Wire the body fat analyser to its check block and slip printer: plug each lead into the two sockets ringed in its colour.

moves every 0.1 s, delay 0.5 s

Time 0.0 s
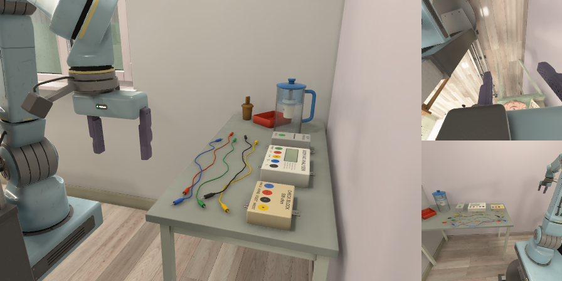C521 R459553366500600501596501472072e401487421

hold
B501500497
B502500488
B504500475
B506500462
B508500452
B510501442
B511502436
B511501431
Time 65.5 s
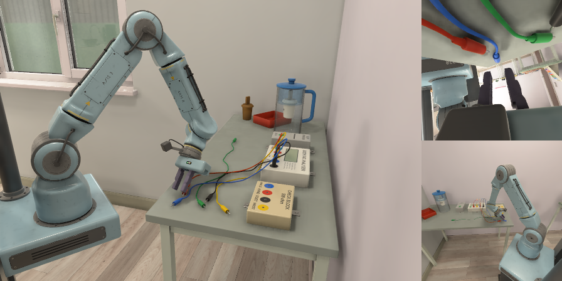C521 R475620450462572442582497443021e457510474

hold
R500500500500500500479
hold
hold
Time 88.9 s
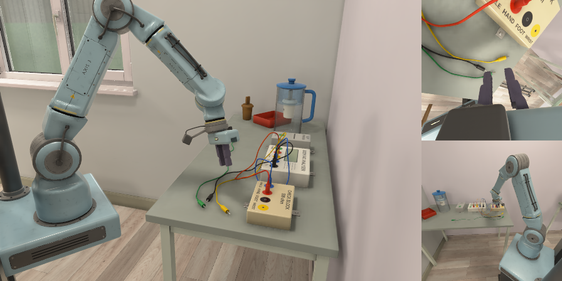C521 R509600456516594471554466423021e440497468

R490504503490491513500
R490507503491491513500
R490513503491490513500
R490518503491490513500
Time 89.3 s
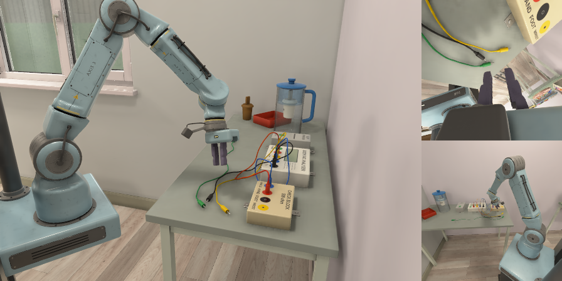C521 R505601458503591459570469436021e442500472

R491520503492492512500
R493519501493493510500
R495515501495495507500
R497510501497497504500
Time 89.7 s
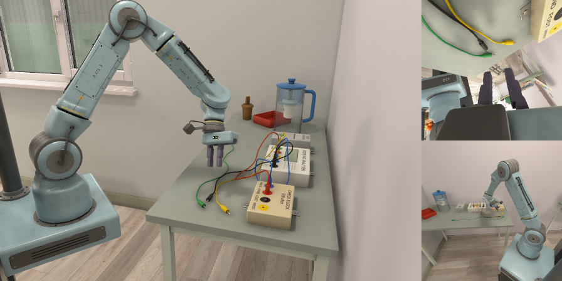C521 R500604459493584446584476452021e446504478

hold
hold
hold
R500500500
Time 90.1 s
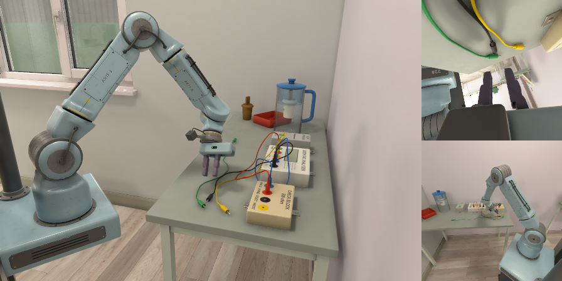C521 R497612460487576436592485463021e451511485

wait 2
R500504497
R501509493
R502515490
R502520488
R502519490500499500500
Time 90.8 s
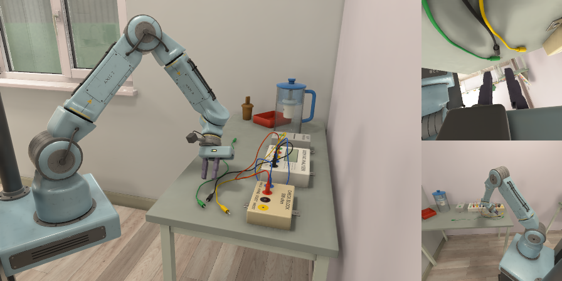C521 R497613460487575435592486464021e452511486

R502516493
R501511497
R500507498
R500503499
